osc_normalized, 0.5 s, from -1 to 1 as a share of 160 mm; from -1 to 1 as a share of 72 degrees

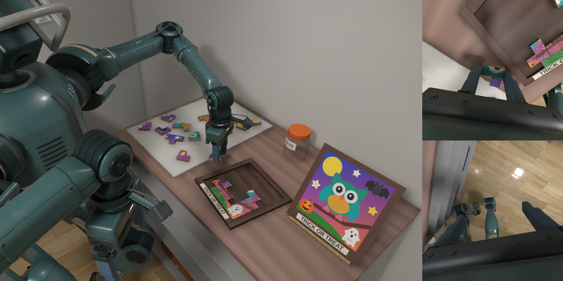R 354 -219 251, 0 0 -100, 0 -100 0, 110. L 432 291 57, 2 0 -100, -25 -97 0, 44. Base. Camera 566 -532 756, -15 78 -61, 98 20 1

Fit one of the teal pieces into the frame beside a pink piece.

[0.000, 0.000, 0.000, 0.000, 0.000, 0.000, -1.00, 0.231, -0.163, 0.006, 0.005, -0.001, -0.489, 0.26, 0.000, 0.000, 0.000]
